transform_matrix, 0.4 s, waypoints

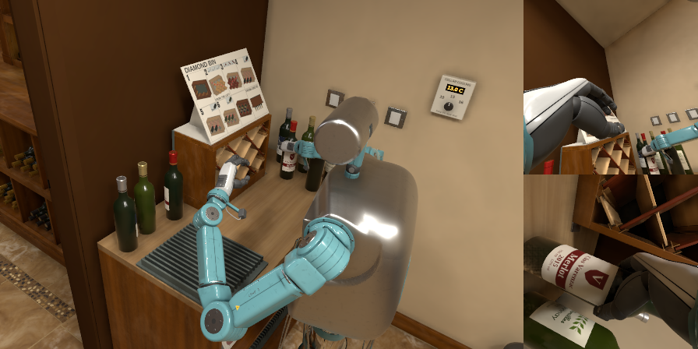R 416 -747 155, 10 -90 -43, 99 11 0, 56, tips 15 11 124, 21 84 125, 4 80 125. L 375 -68 394, -21 -94 -27, -36 33 -87, 29, tips 15 -25 125, 21 -69 126, 4 -69 125. Base. Camera -20 944 1053, 27 -81 -52, -92 -37 10
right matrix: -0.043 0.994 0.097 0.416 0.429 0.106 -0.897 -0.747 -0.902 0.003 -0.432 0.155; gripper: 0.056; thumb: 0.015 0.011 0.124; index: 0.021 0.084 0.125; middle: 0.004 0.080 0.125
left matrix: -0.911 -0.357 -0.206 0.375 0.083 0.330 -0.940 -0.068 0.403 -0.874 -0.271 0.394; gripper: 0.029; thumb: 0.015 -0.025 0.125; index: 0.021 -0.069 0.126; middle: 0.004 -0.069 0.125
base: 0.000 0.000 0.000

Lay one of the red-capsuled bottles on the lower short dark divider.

right matrix: -0.051 0.993 0.107 0.417 0.423 0.119 -0.898 -0.744 -0.905 0.000 -0.426 0.181; gripper: 0.040; thumb: 0.018 0.053 0.113; index: 0.020 0.053 0.119; middle: 0.005 0.062 0.121
left matrix: -0.911 -0.357 -0.206 0.375 0.083 0.330 -0.940 -0.067 0.404 -0.874 -0.271 0.394
